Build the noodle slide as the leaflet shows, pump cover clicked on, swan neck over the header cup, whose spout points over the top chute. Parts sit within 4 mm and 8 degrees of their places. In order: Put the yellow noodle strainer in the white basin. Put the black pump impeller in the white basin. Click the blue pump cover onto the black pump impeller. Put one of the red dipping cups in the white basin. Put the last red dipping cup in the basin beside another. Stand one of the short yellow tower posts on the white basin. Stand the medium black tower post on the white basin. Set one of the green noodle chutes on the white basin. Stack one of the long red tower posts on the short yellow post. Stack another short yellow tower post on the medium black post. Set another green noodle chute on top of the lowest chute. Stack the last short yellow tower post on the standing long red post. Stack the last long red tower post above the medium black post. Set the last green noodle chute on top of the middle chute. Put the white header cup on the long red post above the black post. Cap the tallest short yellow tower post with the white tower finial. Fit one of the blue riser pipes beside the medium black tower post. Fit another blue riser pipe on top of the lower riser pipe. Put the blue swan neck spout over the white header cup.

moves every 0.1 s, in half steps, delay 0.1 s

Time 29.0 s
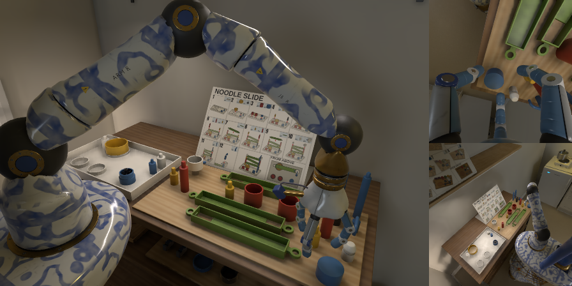C527 R560621362499600500564501577066t500459647i535521646m464521647e492518381

R538526475501502498500e528542485
R519518490
hold
hold
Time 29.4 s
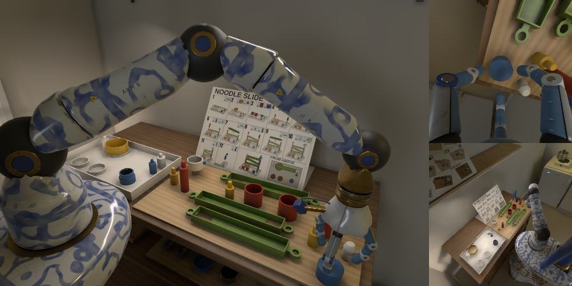C527 R566625359499600500565500576066t500459647i535521646m464521647e496525378

hold
hold
R497512501
R496526500
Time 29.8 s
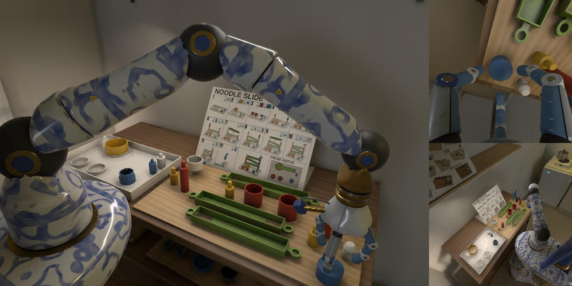C527 R565626359500600500565500576066t500459647i535521646m464521647e496525378

R497534501
R497534501
R498530499
R500522500
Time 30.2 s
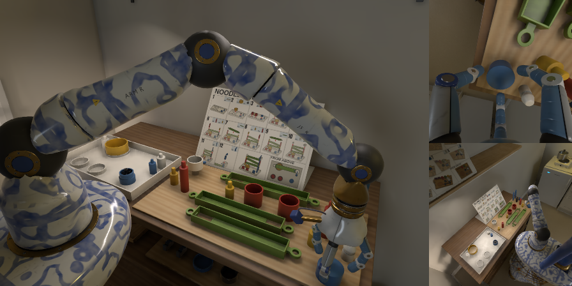C527 R565633359500600500565500576066t500459647i535521646m464521647e498528378

R500512500
hold
hold
Rt500503500i498499500m503499500
Rt500509500i493496500m507496500
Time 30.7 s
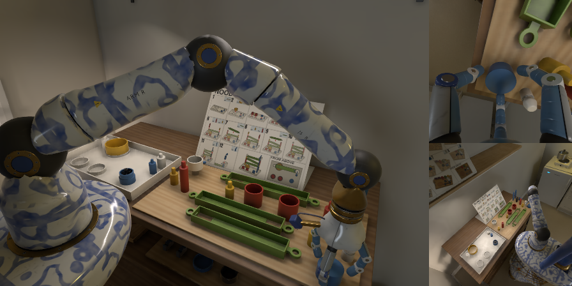C527 R565634359500600500565500576065t500459647i535521646m465520647e498529378

Rt500512500i490494500m510494500
Rt500503499i497498499m504498499
Rt500512496i485491495m516491494
Rt500523490i472483486m529483485
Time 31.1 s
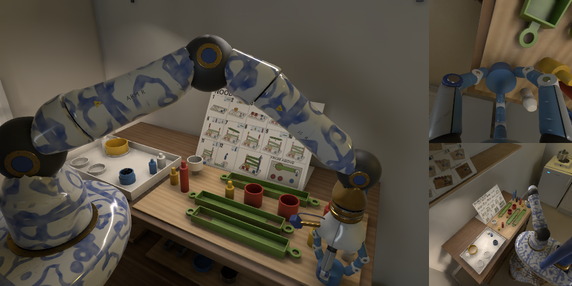C527 R565634359500600500565500576052t500467647i530517646m471517647e498529378

Rt500530486i464479479m535479479
hold
Ri466481480
Rt500528487
hold
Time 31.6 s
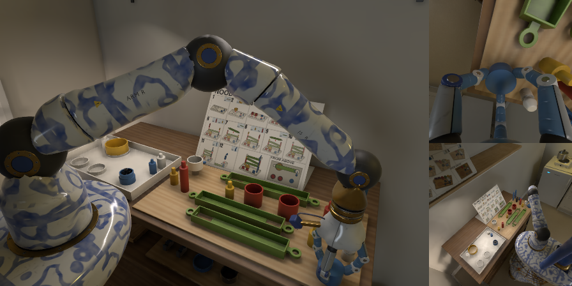C527 R565634359500600500565500576047t500469645i528516646m473517646e498529378

hold
hold
hold
R498500499
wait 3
R500480500
R500458500
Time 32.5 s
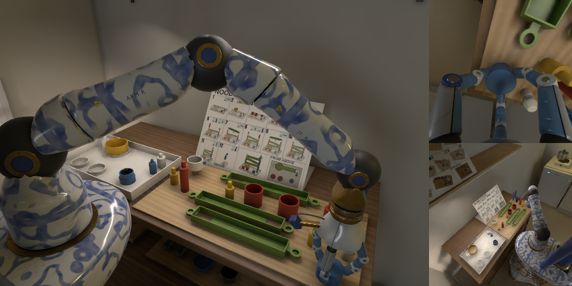C527 R565633359500600500565500576047t500469645i528516646m473517646e498528378

R494438503
R485430510
R463434528
R435446545499500502500
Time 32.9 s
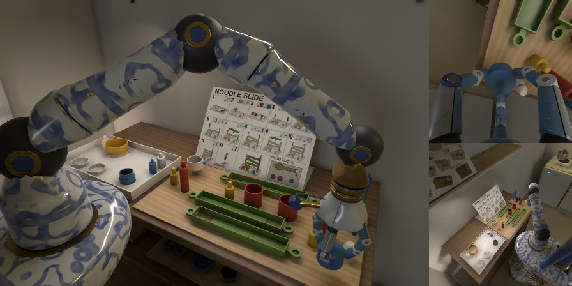C527 R561619362501600500565499576047t500469645i528516646m473517646e492517380

R418466556500500504500e439440542
R412484560
R410496563500500504500
R407500564500500504500
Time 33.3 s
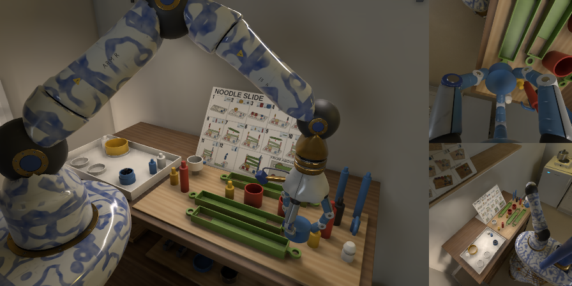C527 R543615374499600500565500576047t500469645i528516646m473517646e478505388

R408502562500500504500
R408502562500500504500m534478480
R410502563499500506500e445472527
R410502563e443476526
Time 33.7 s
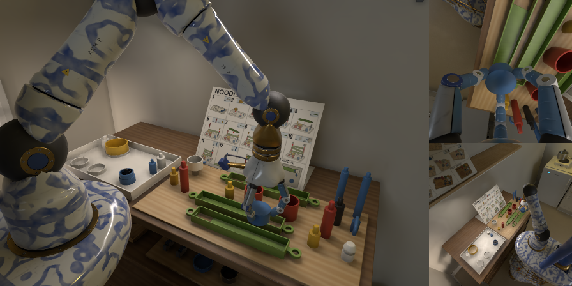C527 R523615388497600500565502576047t500469645i528516646m472516646e465497393

R410502563500500504500e444476520
R409502560e445478514
R409502560500500504500e446480512
R411502561500500504500e447484510
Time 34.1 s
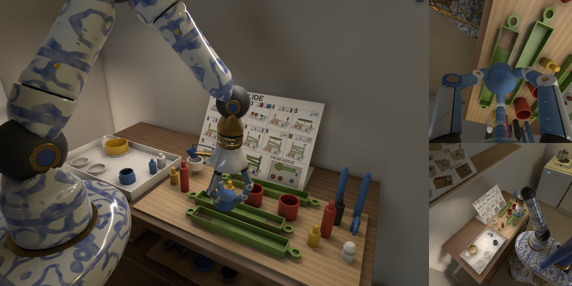C527 R504616401495600500565503576047t500469645i528516646m472516646e453492397

R411500561500500504500e448486509
R411502561502500505500e451488508
R410502563
R411502561500500504500
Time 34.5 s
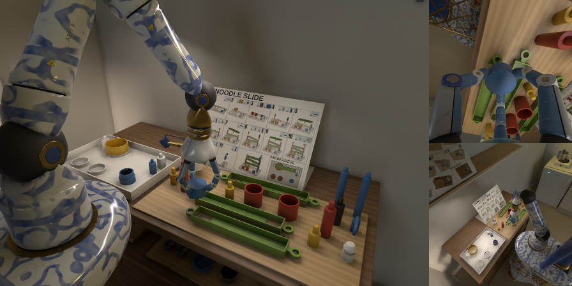C527 R487616413493600500565504576047t500469645i528516646m472516646e444490398

R409500560
R409502560
R411502561503500504500
R411502561502500505500
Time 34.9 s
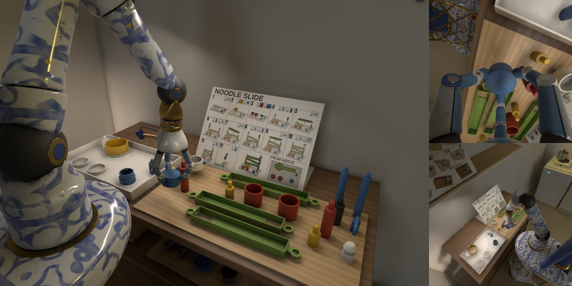C527 R467617427492600500565505576047t500469645i528516646m472516646e434488400

R411500561
R411500561501500503500e455506517
R411502561502500505500t500528488i466480479m533477479e454510519
R414504561e458512519
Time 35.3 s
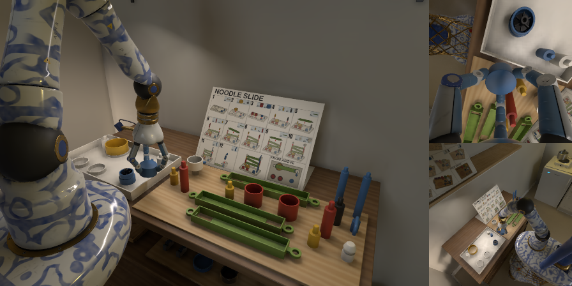C527 R448617440490599500565506576047t500469645i528516646m472516646e424489403

R417508558
R423514552501500503500
R444522538
R466526525
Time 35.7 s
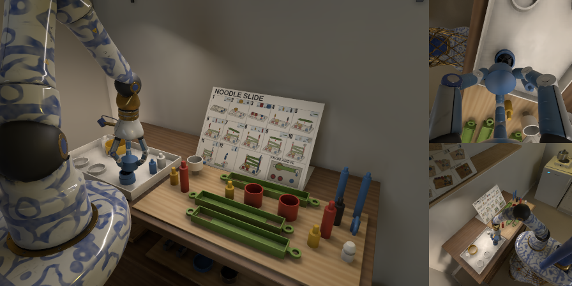C527 R429620453488599500565508576047t500468646i527516645m472515646e414493409

R485516510
R496504503
hold
Ri467480480m535479479
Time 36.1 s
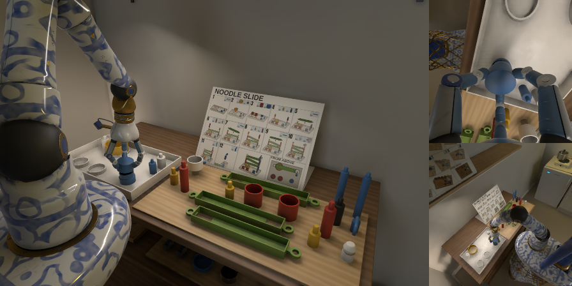C527 R427623454488599501565508576047t500468646i527516645m472515646e413495411

hold
hold
R504504502
R505506503498500499500
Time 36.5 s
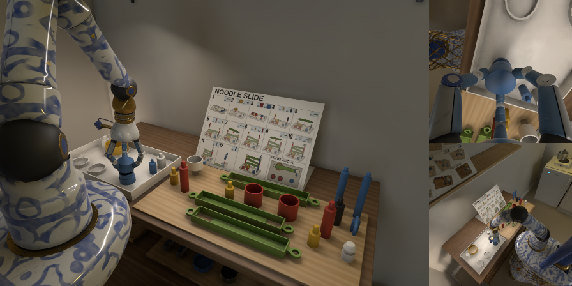C527 R428623454487599501565508576047t500468646i527516645m472516646e414495411

R504508502
R500510500
R500510500
R498506499
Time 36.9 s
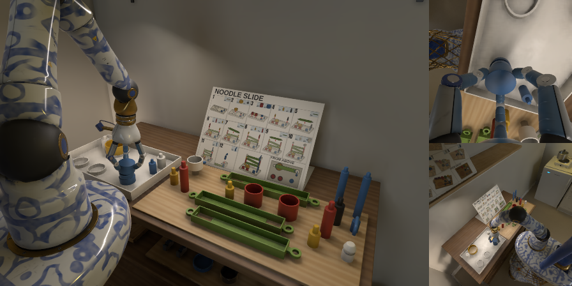C527 R428625455488599500565508576047t500468646i527516645m472516646e414496412

R496504500
R494502499501500498500
R494502499500500491500
R494502499500500487500
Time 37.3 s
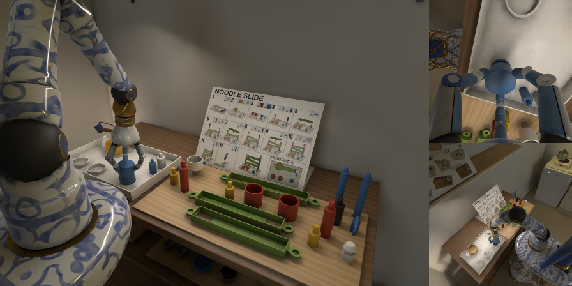C527 R427626455489599500565507575047t500468646i527516645m472516646e413497413

R493504501499500484500
R495504502499500484500
R497502501499500488500
hold
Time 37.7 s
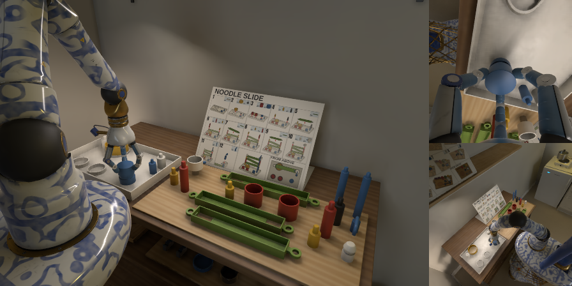C527 R427627455501600500565500576047t500468646i527516645m472516646e406498412

hold
R500506500
R500512500501500498500
R502514501i468479480
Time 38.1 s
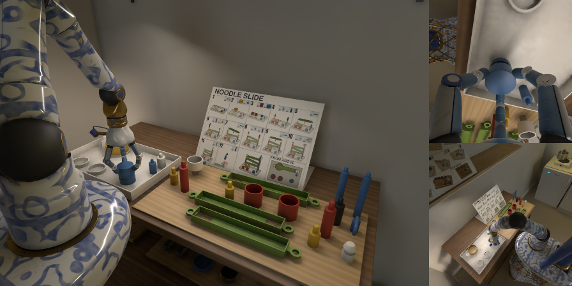C527 R427627455502600500565499576047t500468646i527516645m472516646e404498412

R501514498
R500514500
R500514500
R500520500
